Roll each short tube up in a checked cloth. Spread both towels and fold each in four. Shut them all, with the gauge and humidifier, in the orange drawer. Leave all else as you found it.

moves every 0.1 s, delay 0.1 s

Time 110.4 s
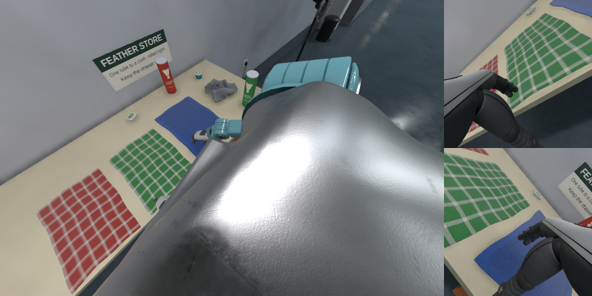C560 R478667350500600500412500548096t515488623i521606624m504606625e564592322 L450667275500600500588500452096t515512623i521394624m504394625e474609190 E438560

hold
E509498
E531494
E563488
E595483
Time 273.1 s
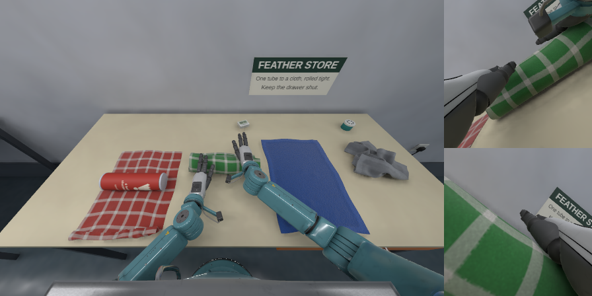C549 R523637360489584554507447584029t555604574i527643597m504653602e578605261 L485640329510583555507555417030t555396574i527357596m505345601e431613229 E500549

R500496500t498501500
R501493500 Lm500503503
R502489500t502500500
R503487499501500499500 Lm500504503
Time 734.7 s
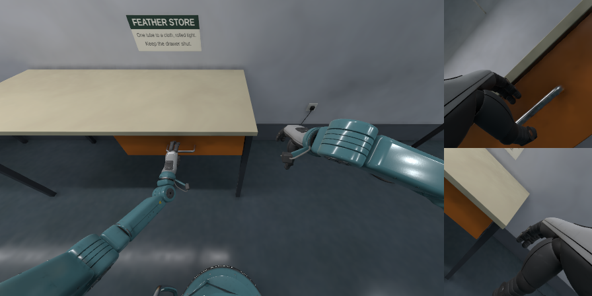C549 R552591328500599514500486599089t515495624i521599626m504598626e619564271 L447640368499546589500589454057t515487624i521415625m504416625e425606257 E500549

L500491468t500504500i500499500m500498500e489508462
L500491463t500504500i500497500m500496500e491507459
L500491461i500498500m500497500e491504459
L500493461t500506500i500495500m500495500
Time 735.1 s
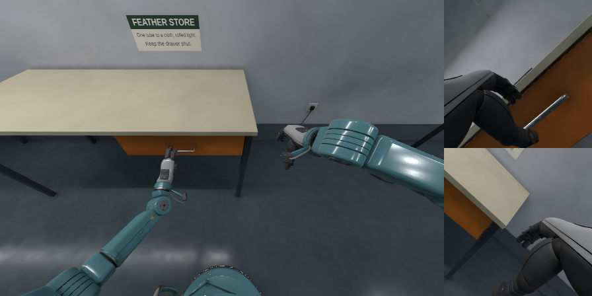C549 R552591328500599514500486599089t515495624i521599626m504598626e619564271 L447636353499546589500589454063t515492624i521413626m504413625e420609241 E500549

L500495463t500503500i500498500m500498500
L500497470t500506500i500494500m500494500
L500498477t500503500i500497500m500497500
L500499485t500507500i500493500m500493500
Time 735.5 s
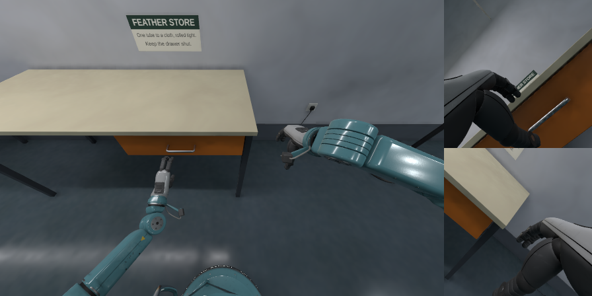C549 R552591328500599514500486599089t515495624i521599626m504598626e619564271 L447634339499546589500589454074t515498624i521408626m504408625e416609226 E500549

L500500492
L500500497
Lm500499500
L500500500
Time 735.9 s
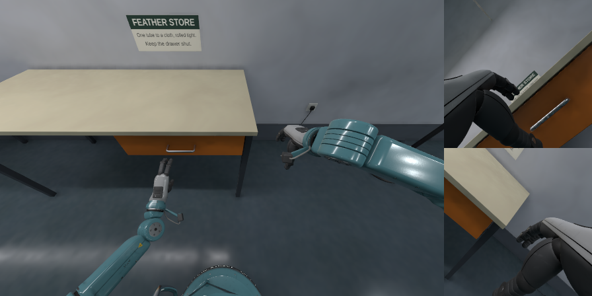C549 R552591328500599514500486599089t515495624i521599626m504598626e619564271 L447634336499546589500589454085t515503624i521403626m504403625e415608223 E500549

hold
hold
hold
hold
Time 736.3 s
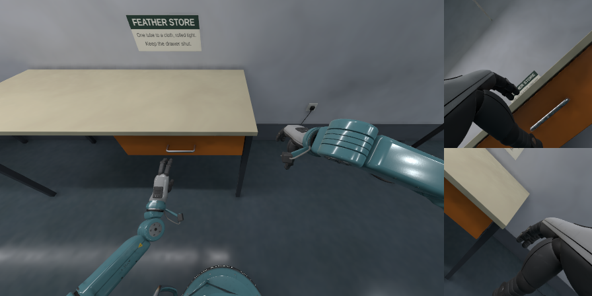C549 R552591328500599514500486599089t515495624i521599626m504598626e619564271 L447634336499546589500589454085t515504624i521403626m504403625e415608223 E500549

hold
hold
hold
hold
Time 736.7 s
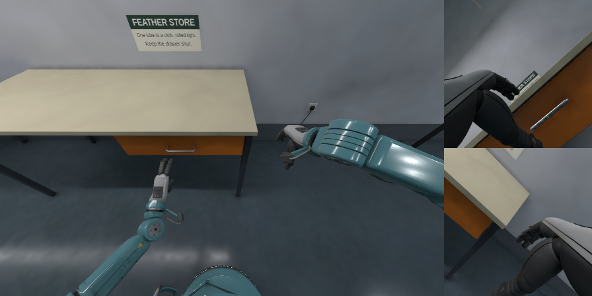C549 R552591328500599514500486599089t515495624i521599626m504598626e619564271 L447634336499546589500589454085t515504624i521403626m504403625e415608223 E500549

done
